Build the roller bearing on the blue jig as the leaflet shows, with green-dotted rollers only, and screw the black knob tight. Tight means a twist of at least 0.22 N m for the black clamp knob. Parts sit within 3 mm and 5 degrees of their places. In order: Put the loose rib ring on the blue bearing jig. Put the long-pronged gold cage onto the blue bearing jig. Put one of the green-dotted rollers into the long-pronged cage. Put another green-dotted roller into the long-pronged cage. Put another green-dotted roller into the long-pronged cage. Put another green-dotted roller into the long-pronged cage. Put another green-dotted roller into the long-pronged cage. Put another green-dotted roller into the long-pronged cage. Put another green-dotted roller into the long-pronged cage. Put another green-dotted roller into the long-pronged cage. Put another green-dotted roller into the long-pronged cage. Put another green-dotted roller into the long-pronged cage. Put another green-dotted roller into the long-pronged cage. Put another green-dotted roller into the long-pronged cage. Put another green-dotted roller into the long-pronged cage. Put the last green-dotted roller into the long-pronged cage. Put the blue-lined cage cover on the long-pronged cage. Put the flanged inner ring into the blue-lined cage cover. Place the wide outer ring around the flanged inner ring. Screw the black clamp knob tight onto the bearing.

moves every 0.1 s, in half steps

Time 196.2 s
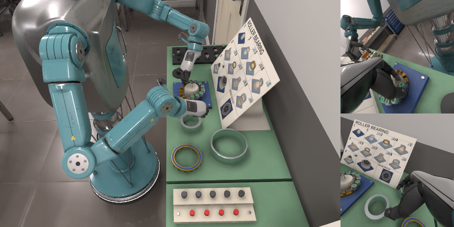C548 R514660398500591542600500500042t515507624i515586625m507544574e430644344 L511675465500600500538500593013t516473624i515433626m507458572e480629542

L530470537500482500500m499499502
L540484555500472500500
L548494564500464500500
L552500568500460500500
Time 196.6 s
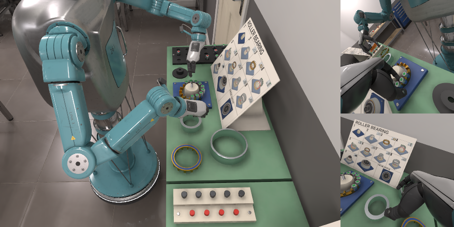C548 R514660398500591543600499500042t515507624i515586625m507544574e430644344 L519671475500600500520500598019t515477624i516430626m506457574e478626549

L552502568500460500500m500500501
L552500568500460500500
L552500568500460500500
L551500570501460499500e485484532
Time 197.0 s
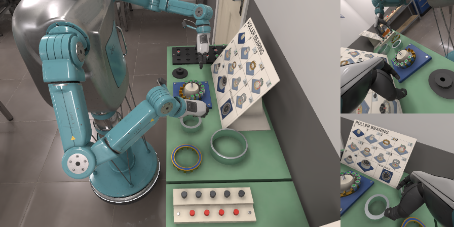C548 R514660398500591543600500500042t515507624i515586625m507544574e430644344 L530671489499600500491500600019t515477624i516429626m506457574e475625556

L551500570501460499500
L551500567500460497500
L551500567499460499500
L552500568500460500500
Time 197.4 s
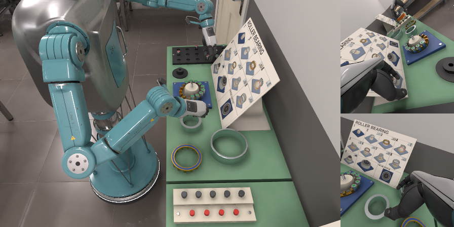C548 R514660398500591543600500500042t515507624i515586625m507544574e430644344 L541671503500600500463500593019t515477624i516429626m506457574e472622561

L552500568500462500500
L551502567501464499500
L548508564501468499500
L535522546501480499500
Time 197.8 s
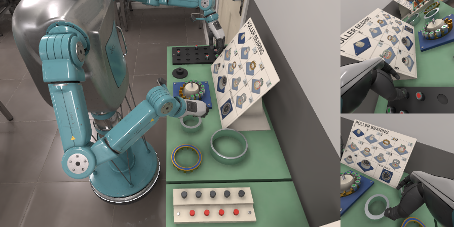C548 R514660398500591542600500500042t515507624i515586625m507544574e430644344 L552671517500600500440500580019t515477624i516429626m506457574e472621561

L520532525
L508526509500498500500
hold
L500502500
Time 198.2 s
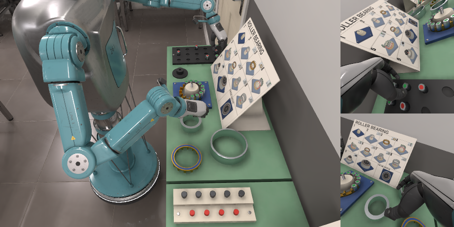C548 R514660398500591542600500500042t515507624i515586625m507544574e430644344 L554676521500600500437500578019t515477624i516429626m506457574e473622559

hold
hold
L500514500501500499500
L500528500
L499536499
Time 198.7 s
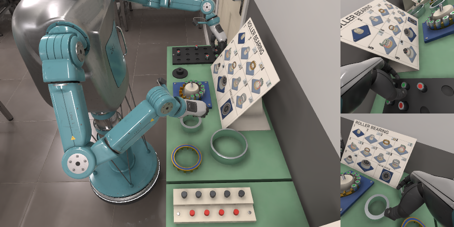C548 R514660398500591542600500500042t515507624i515586625m507544574e430644344 L554679521500600501437500578019t515477624i516429626m506457574e473623559

L500532497
L500518500
hold
hold
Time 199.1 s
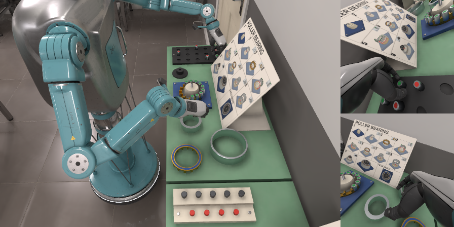C548 R514660398500591542600500500042t515507624i515586625m507544574e430644344 L554683521500600501437500578019t515477624i516429626m506457574e473625558

L500500500t500497500i500504499
Lt500495500i500507499
Li500506500
Lt500496500
Lt500496500i500504500
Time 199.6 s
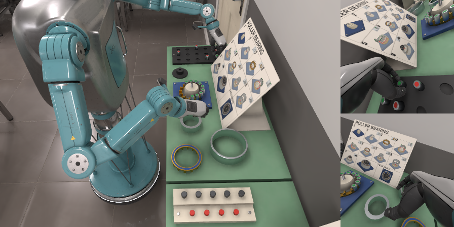C548 R514660398500591542600500500042t515507624i515586625m507544574e430644344 L554683521500600501437500578011t516472624i516436626m506457574e473625558

Lt500496500i500505500
Lt499496500i500505500
Lt499496500
Lt500495499i501506498m500500499
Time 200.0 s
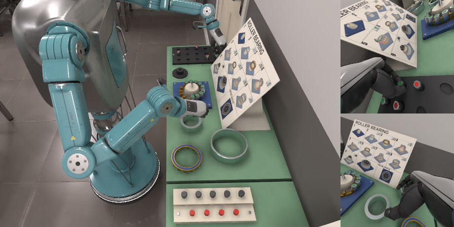C548 R514660398500591542600500500042t515507624i515586625m507544574e430644344 L554683521500600501437500578006t515469625i516439626m506457574e473625558

Lt502486495i503515494m500500497
Lt503477491i504523490
Lt503475490i504524489m500500497
L500496500t503475490i504524489m500500497
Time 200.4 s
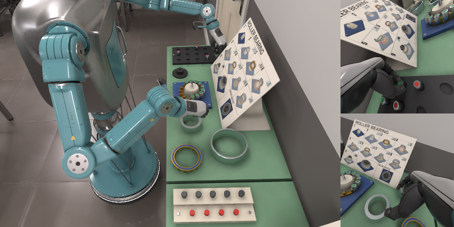C548 R514660398500591542600500500042t515507624i515586625m507544574e430644344 L554683521500600501437500578004t515467624i516441625m506457571e473625558

L500478500m500500497
L496456496m500500497
L483438478500502500500m500500497
L467434457500506500500e490476528
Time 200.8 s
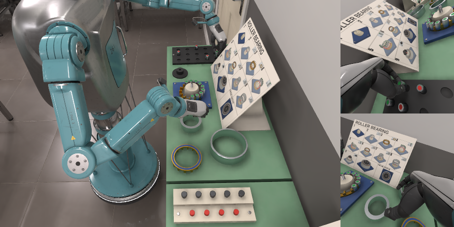C548 R514660398500591542600500500042t515507624i515586625m507544574e430644344 L553675519501600501437500578004t516467624i516441625m506456568e472623560

L450454437500514500500m500500497
L438482424499522501500
L434498417499528501500m500500497
L434500417499528501500
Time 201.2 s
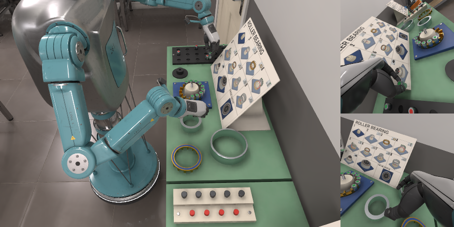C548 R514660398500591542600500500042t515507624i515586625m507544574e430644344 L541669504501600501449500586004t516467624i516441625m506456565e470622563

L433500415499528501500
L433500415500528500500m500499499
L433500415500528500500
L433500418499528501500
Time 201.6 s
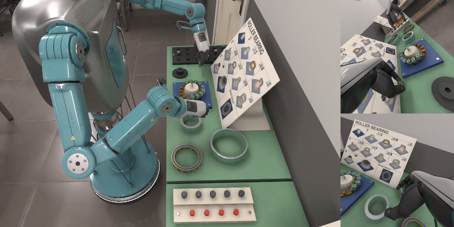C548 R514660398500591542600500500042t515507624i515586625m507544574e430644344 L527669487501600501467500594004t516467624i516441625m506455563e471625560

L432500416499528501500
L434500417500528500500
L434500417500528500500e522510462
L440500423499526501500
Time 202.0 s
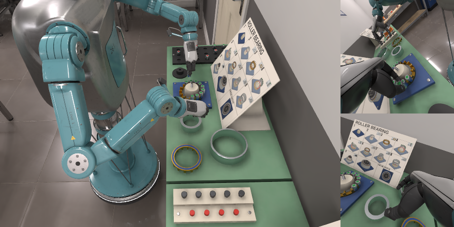C548 R514660398500591542600500500042t515507624i515586625m507544574e430644344 L513669469501600500487500599004t516467624i516441625m506455563e474628553

L457512445499516501500
L476524470
L491522490500502500500
hold
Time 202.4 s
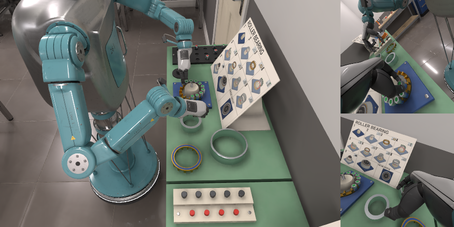C548 R514660398500591542600500500042t515507624i515586625m507544574e430644344 L507673462501600500494500600004t516467624i516441625m506455563e475631549

L500502500
hold
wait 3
L500504500
L500508500
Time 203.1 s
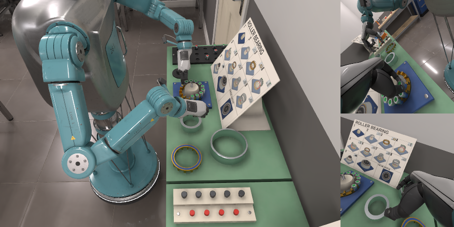C548 R514660398500591542600500500042t515507624i515586625m507544574e430644344 L507673462501600500494500600004t516467624i516441625m506455563e475631549

L500512500
L501514499
L500520500
L500522500
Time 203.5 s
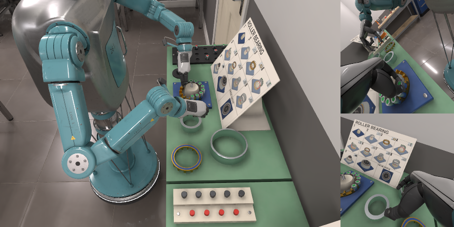C548 R514660398500591542600500500042t515507624i515586625m507544574e430644344 L507677461501600500494500600004t516467624i516441625m506455563e474632548

L500516500
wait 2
Lt502481493i503518493
Lt501493498i501506498
Lt500501500i500499500
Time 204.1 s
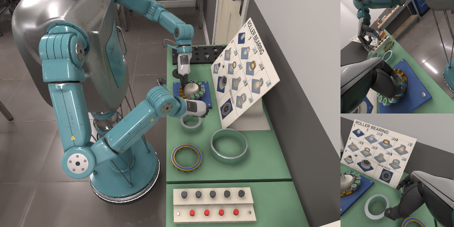C548 R514660398500591542600500500042t515507624i515586625m507544574e430644344 L507679461501600500494500600005t516468624i516441625m506455563e474633548

Lt500501500i500499500
Lt500502500i500499500
Lt500502500i500498500
Lt500504500i500495500m500500502
hold
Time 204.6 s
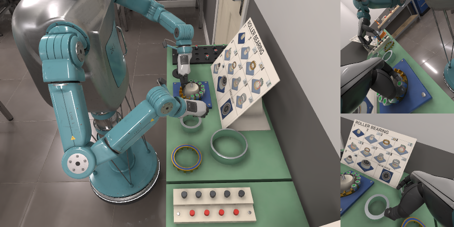C548 R514660398500591542600500500042t515507624i515586625m507544574e430644344 L507679461501600500494500600010t515471624i516437625m506455563e474633548

Lt500502500m500501507
Lm500501504
L500496500m500502505
L500482500m500501504
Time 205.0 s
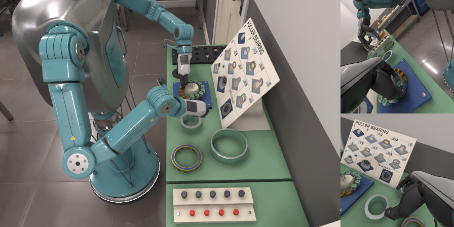C548 R514660398500591542600500500042t515507624i515586625m507544574e430644344 L507678461501600500494500600013t515473624i516433625m506457569e474633548

L503464503t500503500i500497500
L513460521500496500500i500496500m500500502
L524468543500492500500t500503500m500499502
L537482569501484501500
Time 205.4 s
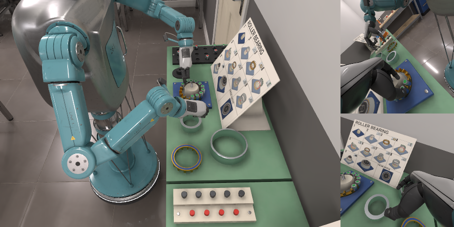C548 R514660398500591543600499500042t515507624i515586625m507544574e430644344 L510671466501600500491500600017t515476624i516430625m506457573e474629551

L546494585501478501500
L552500593500476500500
L552502593500476500500m500500501
L554502594500474500500
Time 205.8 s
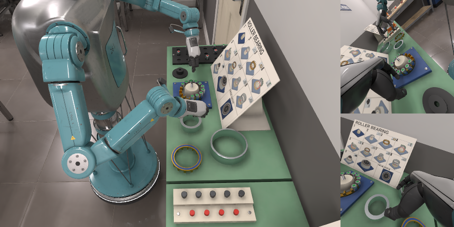C548 R514660398500590543600499500042t515507624i515586625m507544574e430644344 L520670484500600500475500597019t515477624i516429625m506457574e469626561

L552500593500474500500
L551500594500476500500
L551500594500476500500
L554500594500476500500
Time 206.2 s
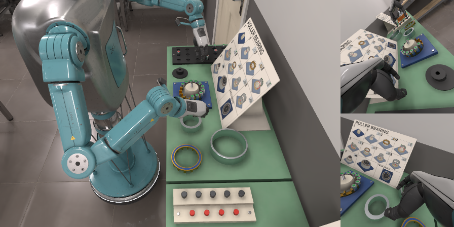C548 R514660398500591543600500500042t515507624i515586625m507544574e430644344 L531671503500600500458500591019t515477624i516429625m506457574e465622567

L554500594500474500500
L552500593500474500500
L552500593501476499500
L552500593501476499500e508484503
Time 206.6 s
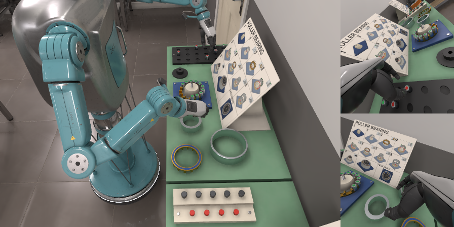C548 R514660398500591542600500500042t515507624i515586625m507544574e430644344 L542671523500600500443500582019t515477624i516429625m506457574e464620570

L552500593500476500500e513484499
L550504590500478500500
L546512579500482500500
L532522554501488499500
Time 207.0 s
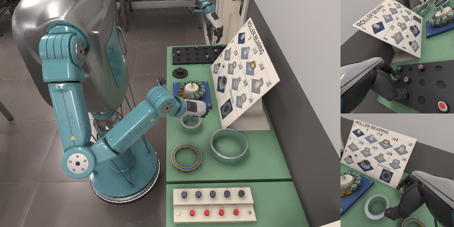C548 R514660398500591542600500500042t515507624i515586625m507544574e430644344 L552672541500600499431500572019t515477624i516429625m506457574e468618568

L515530526
L505522509
L501510501
hold
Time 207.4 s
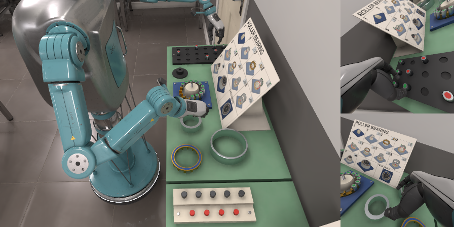C548 R514660398500591542600500500042t515507624i515586625m507544574e430644344 L554676545500600499429500571019t515477624i516429625m506457574e469619566

L500502500
hold
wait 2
L500514500
L500526497501500501500
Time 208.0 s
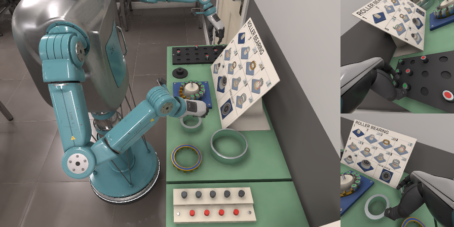C548 R514660398500591542600499500042t515507624i515586625m507544574e430644344 L555677545500600500429500571019t515477624i516429625m506457574e469619565

L500534497
L501530499
L500518500
hold
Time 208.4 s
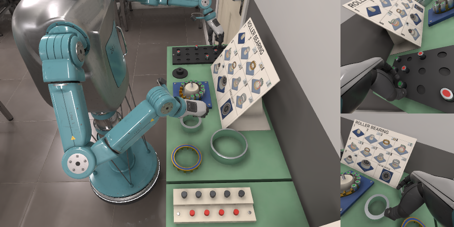C548 R514660398500591542600500500042t515507624i515586625m507544574e430644344 L555683545499600500429499571019t515477624i516429625m506457574e470622563

L500500500
Lt500498500i499503500
Lt500496500i499505500
Lt500496500i500505500
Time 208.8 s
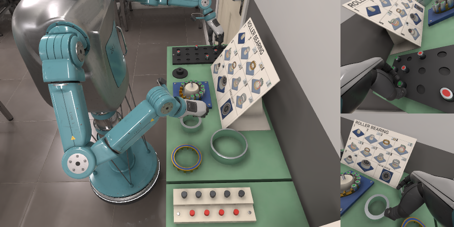C548 R514660398500591542600500500042t515507624i515586625m507544574e430644344 L555683545499600500429499571015t515474624i515433626m506457574e470622563

Lt500496500i500506500
Lt500497500i500506500
Lt500497500i500506500
Lt500497500i501506500
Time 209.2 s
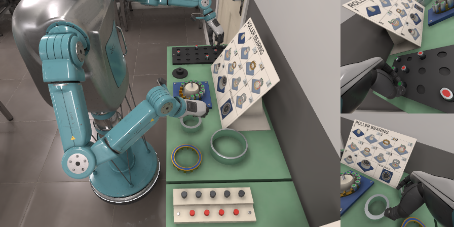C548 R514660398500591542600500500042t515507624i515586625m507544574e430644344 L555683545499600500429499571008t515471624i515439626m506457574e470622563

Lt500496500i501506500
Lt500497499i501506498
Lt501487496i502514494m500500497
Lt502477492i504522490
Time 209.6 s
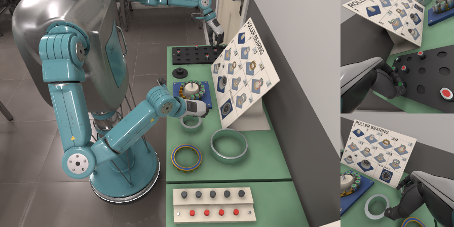C548 R514660398500591542600500500042t515507624i515586625m507544574e430644344 L555683545499600500429499571006t515470624i516442625m506457573e470622563

Lt503474490i505523489m500500497
L500496500i505524489m500500497
L499476499m500500497
L498454494m500500497
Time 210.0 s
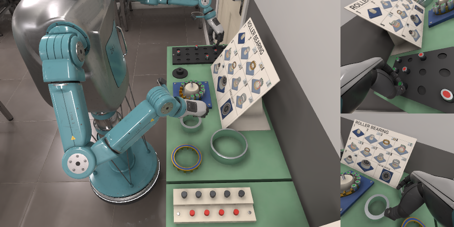C548 R514660398500591542600500500042t515507624i515586625m507544574e430644344 L554680544499600500429499571004t515469624i516442625m506456569e470621564

L486436475500502500500m500500497
L472436450
L458456428500504500500m500500497
L450482413500508500500e476496521
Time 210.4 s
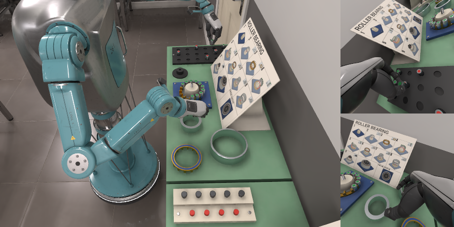C548 R514660398500591543600500500042t515507624i515586625m507544574e430644344 L548669533500600501431499572004t515469624i516442625m507456566e465618570

L446498406499510501500m500500497e484502512
L447500403499510501500e490506504
L447500403499510501500e496510498
L447500403499510501500m500499499
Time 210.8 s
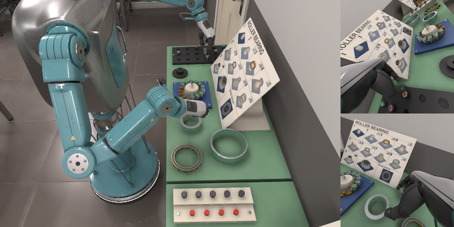C548 R514660398500591542600500500042t515507624i515586625m507544574e430644344 L537669513500600501436499577004t515469624i516442625m507456564e463619571

L447500403499510501500
L447500403500510500500
L446500406500510500500
L445500404499510501500
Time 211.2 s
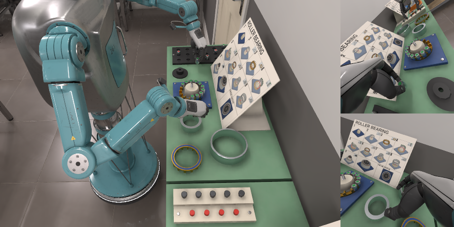C548 R514660398500591542600500500042t515507624i515586625m507544574e431644344 L525669493500600501442499581005t515469624i516442625m507455563e465623567

L447500403499510501500
L448500405500508500500
L446500406500508500500
L445500404499510499500
